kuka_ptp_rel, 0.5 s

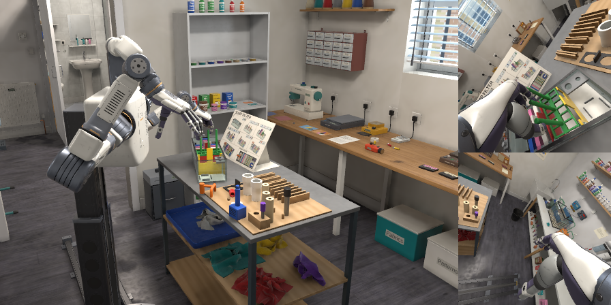R joints 132 96 -75 123 -79 107 -151, 320 -421 526, 0 0 -100, 100 0 0, 96, tips 15 -12 123, 21 106 124, 4 106 125, -13 107 122, -28 104 102. L joints -28 45 58 116 58 -83 -11, 336 594 239, -1 12 -99, -99 -14 -1, 34, tips 15 -11 125, 15 -76 125, 7 -45 62, -10 -43 56, -22 -42 51. Torso joints 833. Base. Camera 468 -1582 869, 0 95 -33, 100 0 -1

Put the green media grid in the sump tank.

L: PTP_REL {A1 -0.44, A2 -3.72, A3 -3.85, A4 -1.62, A5 -2.97, A6 5.20, A7 -2.49}
L: GRIP(18.8)
